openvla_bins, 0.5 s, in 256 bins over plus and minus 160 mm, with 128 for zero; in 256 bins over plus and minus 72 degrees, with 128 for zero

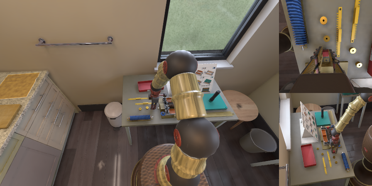R 119 117 1042, 0 60 80, -6 -80 60, 22. Base. Camera 951, 0 -60 -80

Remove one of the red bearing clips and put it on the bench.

128 131 132 128 128 128 23 128 128 128
